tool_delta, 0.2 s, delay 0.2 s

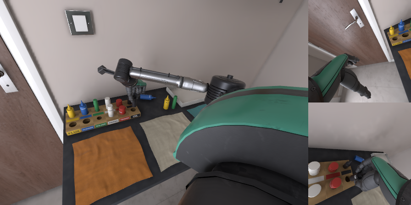R -63 418 533, 2 100 -1, 31 0 95, 17, tips 15 30 124, 23 62 125, 6 63 125, -10 42 57, -22 41 51. L -358 330 128, 0 100 0, 77 0 -64, 96, tips 15 12 123, 21 -106 124, 4 -106 125, -13 -107 122, -28 -104 102. Base. Head -50 35. Camera 522, 5 63 77, 100 -8 0

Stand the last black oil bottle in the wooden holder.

R507499516500500503485t500507498i500498499m501495498r500499501l500500500 L500500500 B500500500
